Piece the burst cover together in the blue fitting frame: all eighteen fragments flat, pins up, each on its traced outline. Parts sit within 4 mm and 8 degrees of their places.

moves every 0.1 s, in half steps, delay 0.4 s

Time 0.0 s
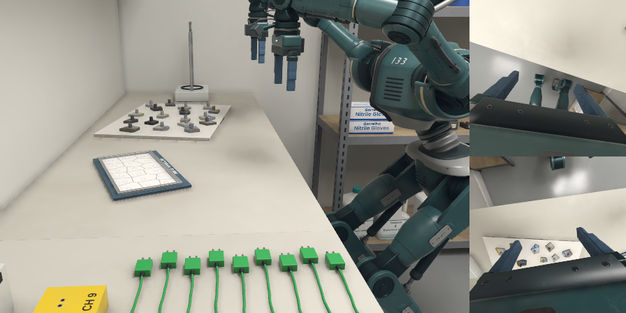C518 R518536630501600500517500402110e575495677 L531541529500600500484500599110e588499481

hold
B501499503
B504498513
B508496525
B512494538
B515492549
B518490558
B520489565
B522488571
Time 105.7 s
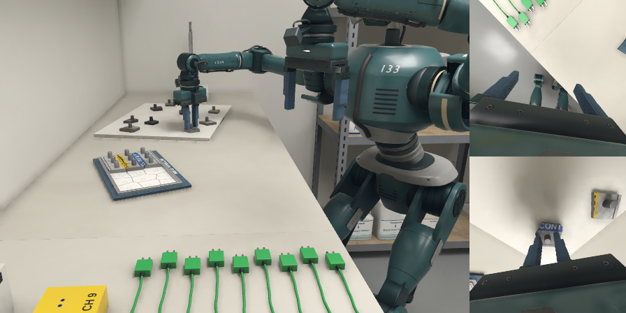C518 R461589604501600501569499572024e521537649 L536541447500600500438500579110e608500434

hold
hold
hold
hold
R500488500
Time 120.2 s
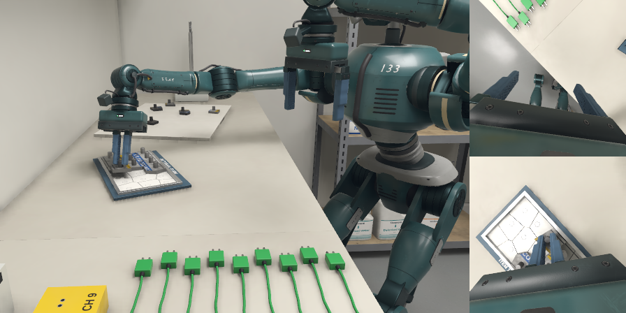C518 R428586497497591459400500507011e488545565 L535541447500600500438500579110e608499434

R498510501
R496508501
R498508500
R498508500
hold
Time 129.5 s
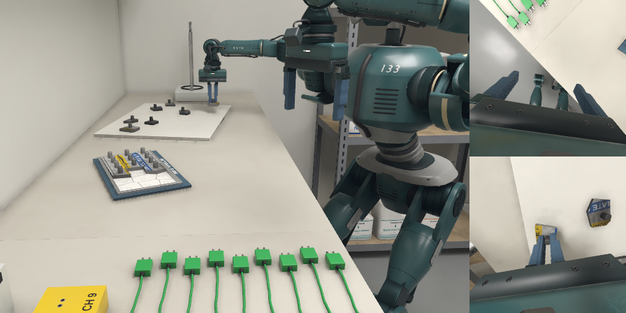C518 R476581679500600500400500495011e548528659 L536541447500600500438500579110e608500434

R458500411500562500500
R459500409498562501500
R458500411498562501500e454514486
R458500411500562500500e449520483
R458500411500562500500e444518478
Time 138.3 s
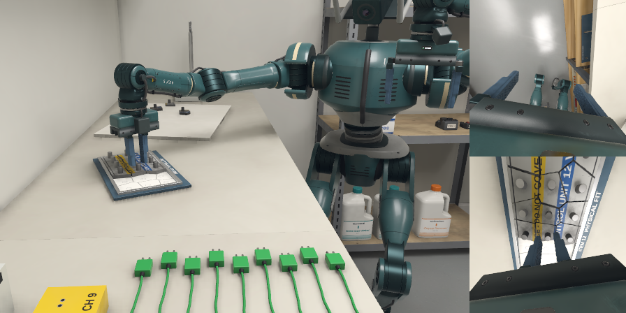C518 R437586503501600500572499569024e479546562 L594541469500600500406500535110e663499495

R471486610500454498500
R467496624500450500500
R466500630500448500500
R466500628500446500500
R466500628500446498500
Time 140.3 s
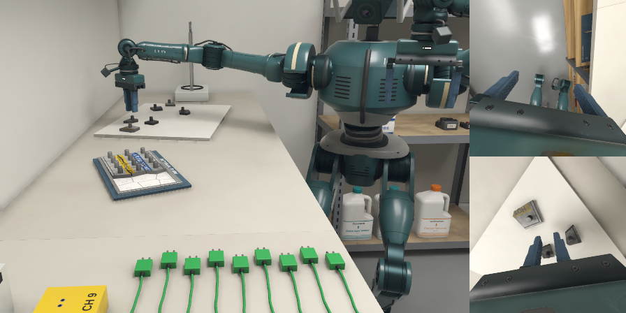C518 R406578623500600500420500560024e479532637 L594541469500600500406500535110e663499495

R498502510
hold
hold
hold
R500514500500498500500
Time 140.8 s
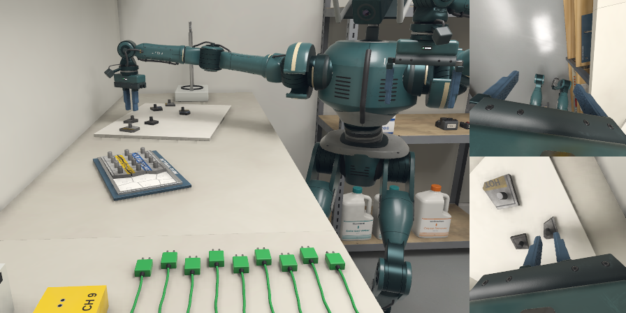C518 R403581636500600500410500544024e477533633 L594541469500600500406500535110e663499495

R500526500
R498532500
R500530500
R500522498
R500514500
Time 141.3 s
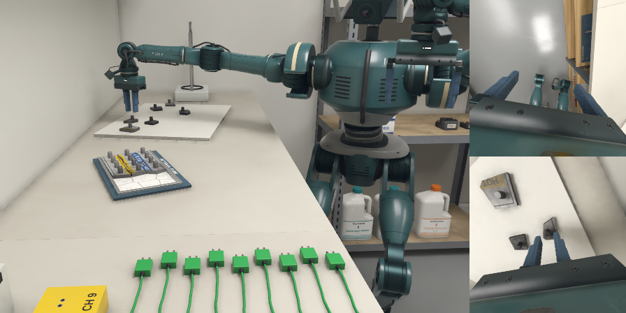C518 R403583636500600500410500543024e477533633 L594541469500600500406500535110e663499495

hold
hold
R500500500500500500476
hold
hold
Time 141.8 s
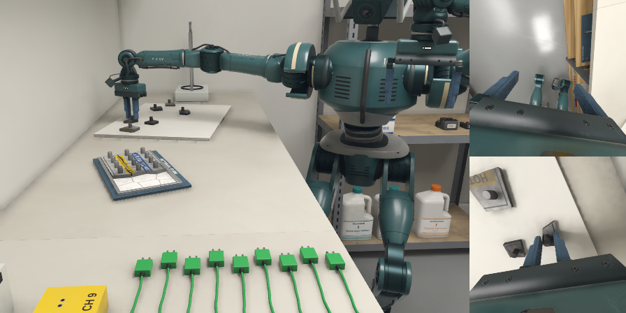C518 R402589636500600500410500543024e478534634 L594541469500600500406500535110e663499495

hold
hold
hold
hold
hold
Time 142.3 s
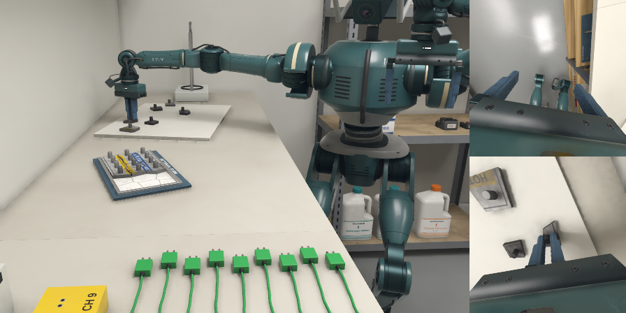C518 R402589636500600500410500543011e478534634 L594541469500600500406500535110e663499495

R500490500
R500478500
R500466500
R501464496
R506470483500506500500
R513476466500514500500
R521480441500526500500e515494524
R529482417498534500500e517496525
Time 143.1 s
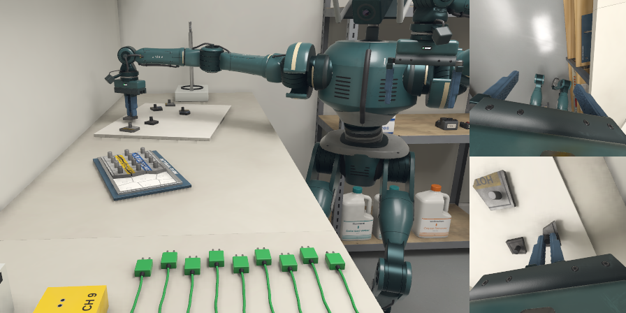C518 R402586636500600500410500543011e477534634 L594541469500600500406500535110e663499495

R538490398498542500500e510496517
R543498385500550500500e503498505
R544500379500554500500e496502493
R545500377498554500500e486508480
R545500377498556500500e482516471
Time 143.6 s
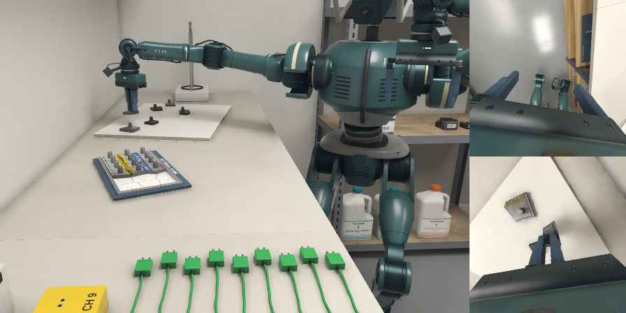C518 R407578623500600501419499558011e480531638 L594541469500600500406500535110e663499495

R545500377498556500500
R544500379500558498500
R545500377500558498500
R545500377500560500500
R544500379500560500500
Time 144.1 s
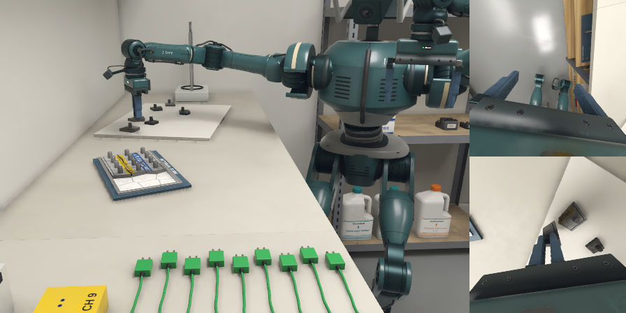C518 R419577591499600501456499590011e478533635 L594541469500600500406500535110e663499495

R544500379500560500500
R544500379500560500500
R545500377498564500500e492522399
R543500377498564500500e499514395
R543500379500564500500
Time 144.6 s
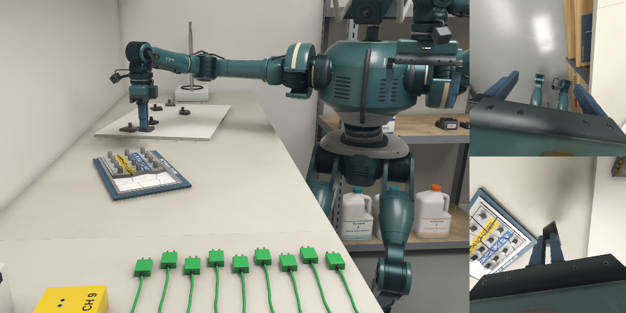C518 R430577561500600501503499600011e472541618 L594541469500600500406500535110e663499495

R543502379500564500500e516502393
R539508386500560502500e521492400
R531514401500554502500
R526518422500542500500
R519518441498532500500
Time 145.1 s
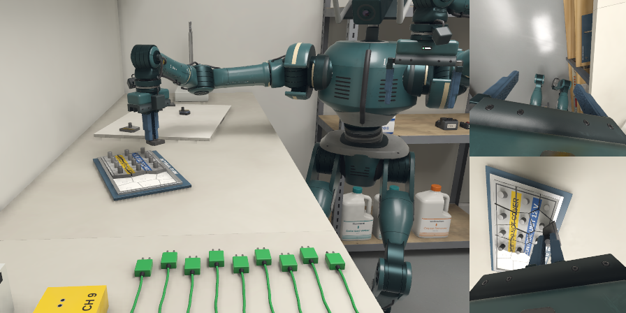C518 R443578525501600501562499578011e470547589 L594541469500600500406500535110e663499495

R512514462498522501500
R507512479500512500500
R504518491500504500500
R500524498
R498518501
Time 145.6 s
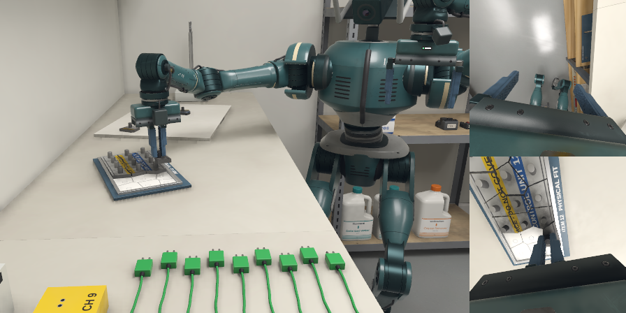C518 R451581501501600501589498546011e477546567 L594541469500600500406500535110e663499495

hold
hold
hold
hold
hold
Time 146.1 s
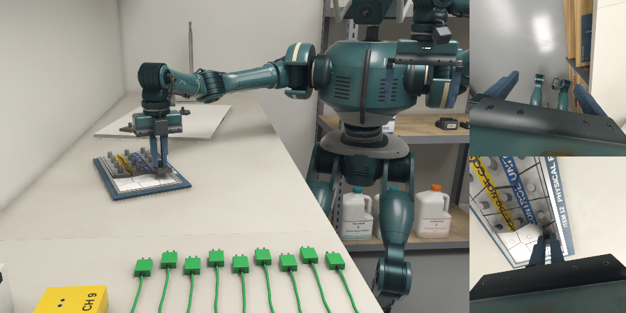C518 R452586497501600500592499538011e478548565 L594541469500600500406500535110e663499495

R502504500
R502508500
R500510500
R500510500
R501510502
R501508504
R501506502
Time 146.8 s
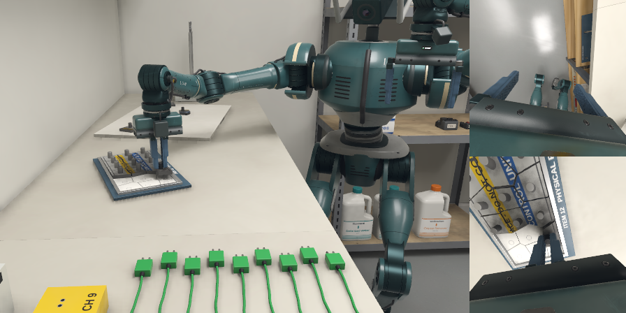C518 R452587497501600500592499538011e478548566 L594541469500600500406500535110e663499495

R502506500
hold
R500502500
hold
hold
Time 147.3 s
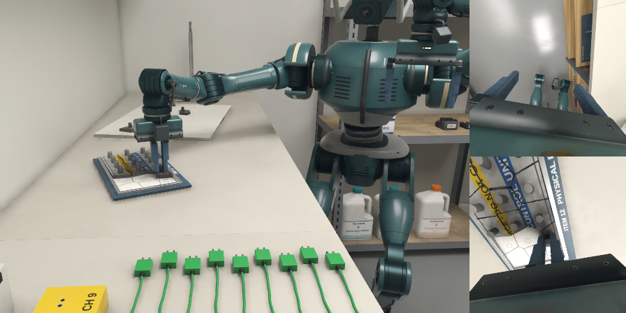C518 R453590498501600500592499538011e478550567 L594541469500600500406500535110e663499495

R500502500500500500514
hold
hold
hold
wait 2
R500490500
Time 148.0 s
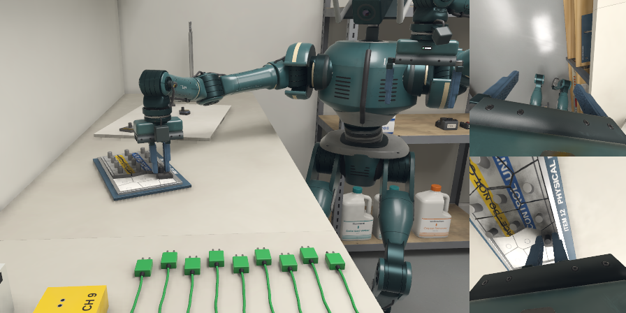C518 R453590498501600500592499538023e478550567 L594541469500600500406500535110e663499495

R500478500
R500472500
R501470502
R498470518
R494470540
R489472567502502499500
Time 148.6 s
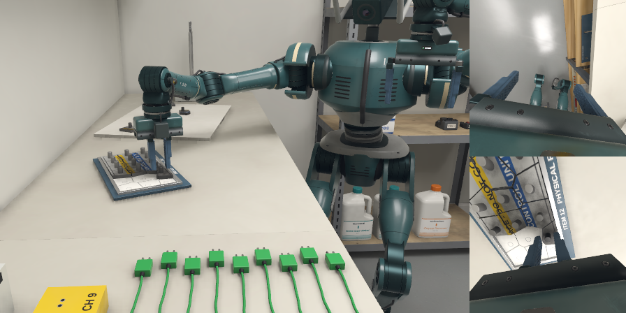C518 R453587498501600500592499538025e478549566 L594541469500600500406500535110e663499495

R487476587
R485486610502502500500
R483496628504502501500
R481500635504502501500
R481502635506502501500
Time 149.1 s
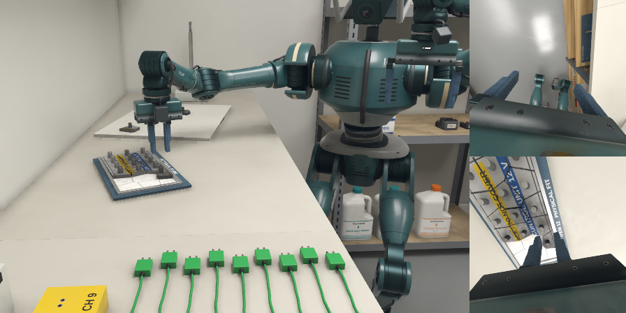C518 R451579509501600501593499538025e474547574 L594541469500600500406500535110e663499495

R481500633506504500500
R481500635506504500500
R481500633508504502500
R481500633510506502500
R481500633510506502500e545452594
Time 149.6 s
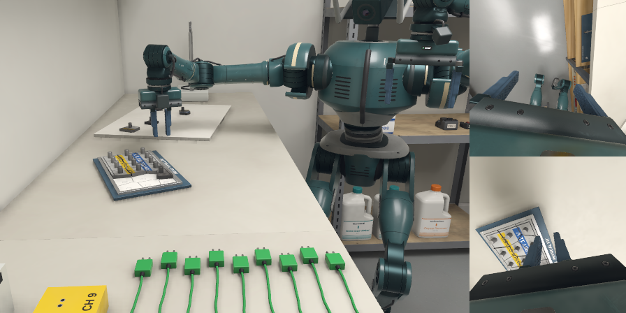C518 R446578543499600504593499536025e470545606 L594541469500600500406500535110e663499495

R481500635510506502500e551460587
R481500635510506502500e553466577
R481500635512508503500
R481500635514508503500
R481498635514508503500
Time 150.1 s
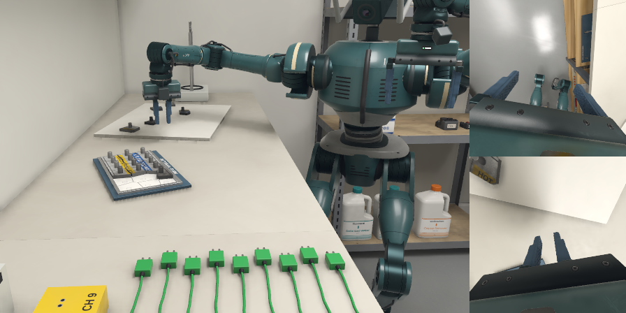C518 R441578580497599512595499531025e479532636 L594541469500600500406500535110e663499495

R481498635514508503500e549480543
R482498638516508504500e543486535
R483500636516510504500e538486528
R483498636517510504500e532484520
R483498636518510502500e523488514
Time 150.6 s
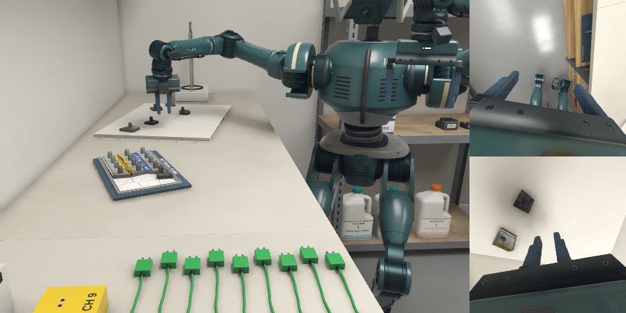C518 R436578617496597523597499524025e493523653 L594541469500600500406500535110e663499495

R483498636520510503500e518494511
R483498634520512503500e511498507
R485496636520512503500e501502502
R483498634522512503500
R484500632522512503500
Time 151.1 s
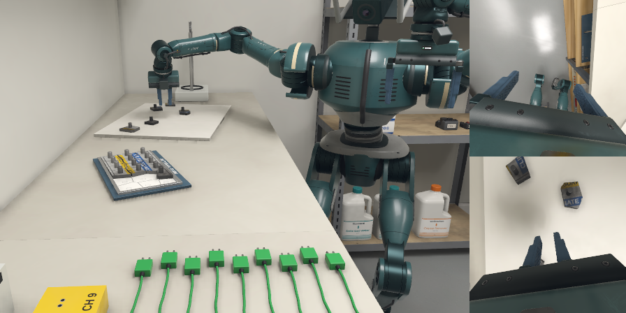C518 R431577654496593537599498515025e503519660 L594541469500600500406500535110e663499495

R484502624522512501500
R485504610520510501500
R487508585516508502500
R491510562512506501500
R493508537508504500500
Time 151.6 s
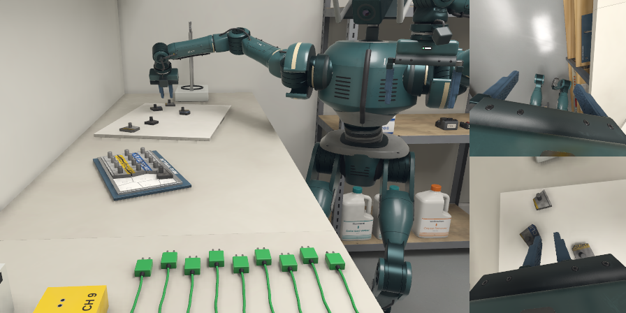C518 R427577687499585553600499504025e502520660 L594541469500600500406500535110e663499495

R495506521
R498502508502502500500
R498500501
hold
hold
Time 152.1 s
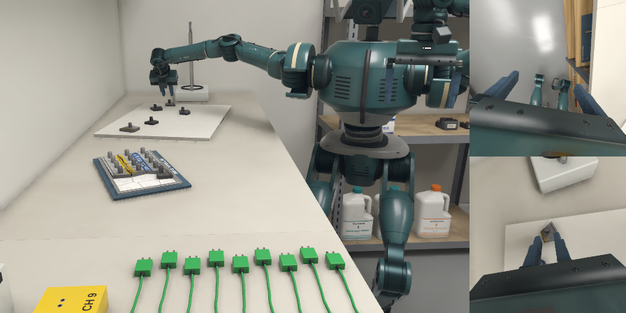C518 R425579710503577564600499496025e495526656 L594541469500600500406500535110e663499495

R500514510
R499528520500498502500
R500534525
R500530525
R500522518
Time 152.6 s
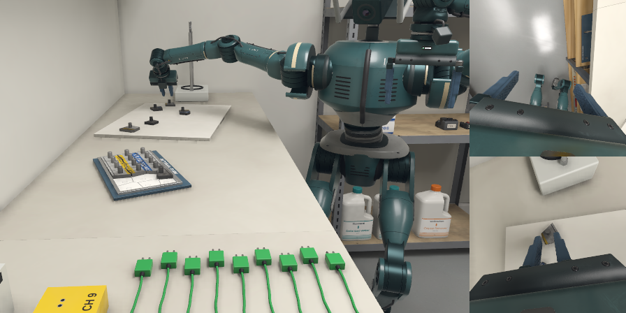C518 R425579711504577564600499496025e494527655 L594541469500600500406500535110e663499495

R501514513
R500506506
hold
hold
R500500500502500500475
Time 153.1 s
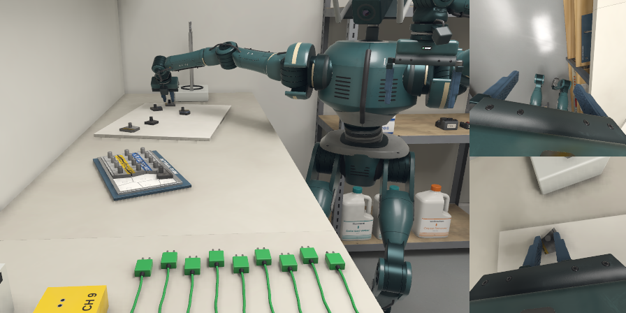C518 R425587717502577564600500497025e492532655 L594541469500600500406500535110e663499495

hold
hold
hold
hold
hold
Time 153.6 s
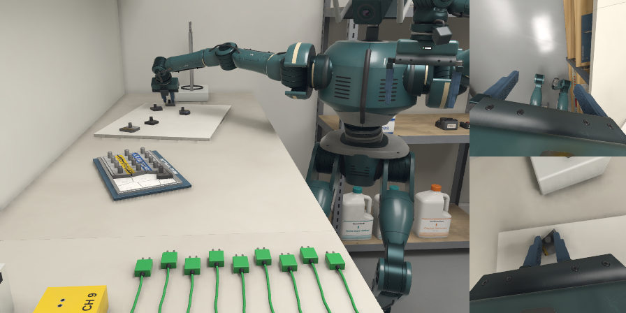C518 R425587717502576565600500497019e492533654 L594541469500600500406500535110e663499495

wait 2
R500490500
R500476500
R502466500
R500464498
R500470484500494500500e517478515
R499478463500484500500
